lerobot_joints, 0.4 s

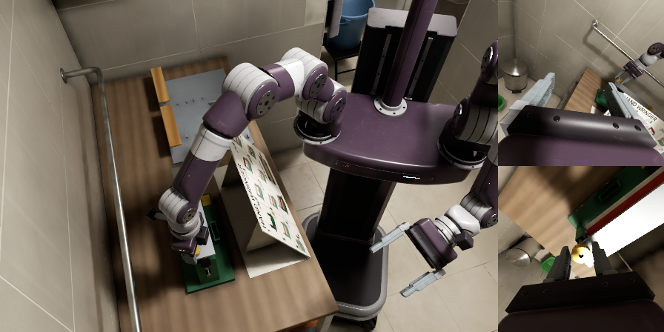R joints 32 34 24 78 -1 45 -124, 442 -434 218, -2 -1 -100, -100 -5 2, 41. L joints -3 -6 55 112 -52 -59 -144, 447 15 344, 63 -71 -32, -63 -70 34, 94. Torso joints 806. Base. Camera 849 -165 1170, -58 -16 -80, -23 97 -3
{"right_j1.pos": 32.3, "right_j2.pos": 34.5, "right_j3.pos": 23.9, "right_j4.pos": 77.8, "right_j5.pos": -1.3, "right_j6.pos": 44.7, "right_j7.pos": -123.9, "right_grip.pos": 44, "left_j1.pos": -3.3, "left_j2.pos": -5.6, "left_j3.pos": 55.5, "left_j4.pos": 111.9, "left_j5.pos": -51.7, "left_j6.pos": -59.1, "left_j7.pos": -144.1, "left_grip.pos": 100, "t1.pos": 805.7, "forward.pos": 0.0, "left.pos": 0.0, "turn_left.pos": 0.0}

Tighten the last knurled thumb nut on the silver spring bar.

{"right_j1.pos": 32.3, "right_j2.pos": 34.3, "right_j3.pos": 24.0, "right_j4.pos": 78.0, "right_j5.pos": -1.4, "right_j6.pos": 44.2, "right_j7.pos": -151.5, "right_grip.pos": 44, "left_j1.pos": -3.3, "left_j2.pos": -5.6, "left_j3.pos": 55.5, "left_j4.pos": 111.9, "left_j5.pos": -51.7, "left_j6.pos": -59.1, "left_j7.pos": -144.1, "left_grip.pos": 100, "t1.pos": 805.7, "forward.pos": 0.0, "left.pos": 0.0, "turn_left.pos": 0.0}
